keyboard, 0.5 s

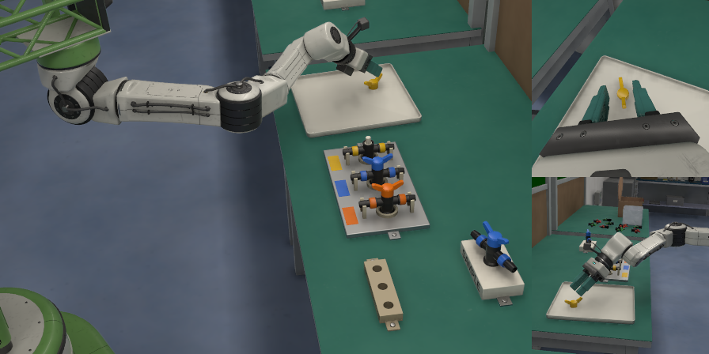R 200 1015 1826, 56 66 50, 67 0 -75, 43. Base. Camera 1886, -5 60 80, 100 8 0

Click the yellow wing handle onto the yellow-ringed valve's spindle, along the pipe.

> d8 f19 w7
